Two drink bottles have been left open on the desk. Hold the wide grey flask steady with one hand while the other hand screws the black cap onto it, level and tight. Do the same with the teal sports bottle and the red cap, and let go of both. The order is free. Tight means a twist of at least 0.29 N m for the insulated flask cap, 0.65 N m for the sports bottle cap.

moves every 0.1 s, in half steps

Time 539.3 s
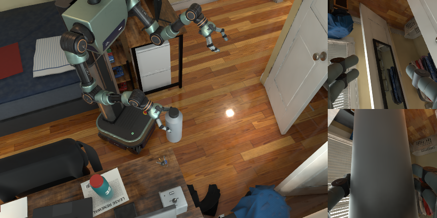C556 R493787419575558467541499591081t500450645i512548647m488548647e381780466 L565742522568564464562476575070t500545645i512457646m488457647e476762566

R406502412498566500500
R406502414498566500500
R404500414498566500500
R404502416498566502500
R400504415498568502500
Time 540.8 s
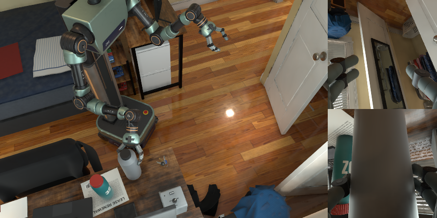C556 R439802373490557419599500487081t500450645i512548647m488548647e372775453 L566742522569563464561476575070t500545645i512457646m488457647e475762566

hold
R498502502
hold
L498498502
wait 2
L500498500
hold
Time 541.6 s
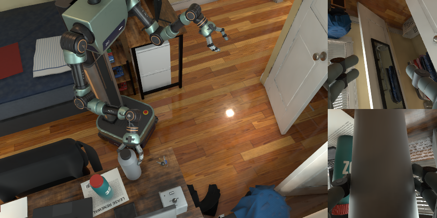C556 R439802373489557419599500487081t500450645i512548647m488548647e373775453 L566743522569564464561476575070t500545645i512457646m488457647e475762566

L500498500
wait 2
R498500502t500524498i500481499m500481499
Rt500510500i500492500m500492500
Rt500499500i500501500m500501500
R497498506t500498500i500502500m500502500
R500492526t500497500i500503500m500503500
R506484552t500496500i500503500m500503500
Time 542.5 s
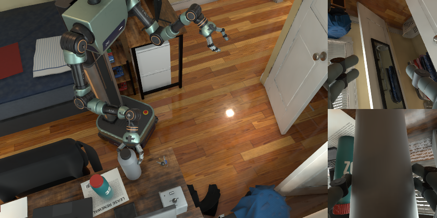C556 R439801375489558419599500487087t500447645i512551647m488551647e373776455 L566743521569564464561476575070t500545645i512457646m488457647e475762566

R510468578t500490500i500510500m500510500
R511456597t500484500i500517500m500517500
R510444601t500487500
R510440591
R507448570t500497500
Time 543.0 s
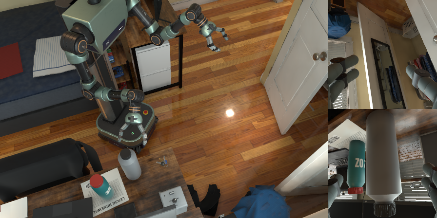C556 R443789399490558419599500487120t500431646i512568647m488568647e380781477 L566742522569563464561476575070t500545645i512457646m488457647e475762566

R505464547t500499500
R502480525
hold
hold
hold
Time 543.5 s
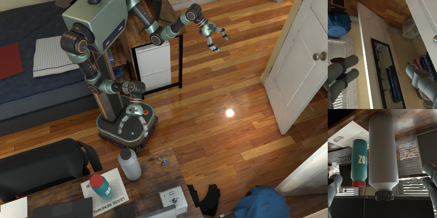C556 R443785405489558419599500487122t500430645i512568647m488569647e384781487 L566743522568563464561476575070t500545645i512457646m488457647e475762566

hold
hold
hold
hold
hold
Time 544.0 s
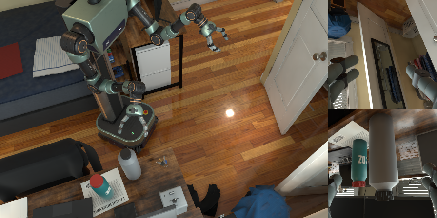C556 R443785405489558419599500487122t500430645i512568647m488569647e384781486 L566743522569563464561476575070t500545645i512457646m488457647e475762566

hold
hold
hold
hold
hold
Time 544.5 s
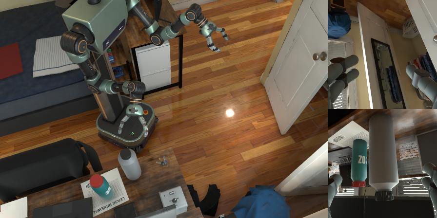C556 R443785405489558419599500487122t500430645i512568647m488569647e384781486 L566743522569563464561476575070t500545645i512457646m488457647e475762566

done
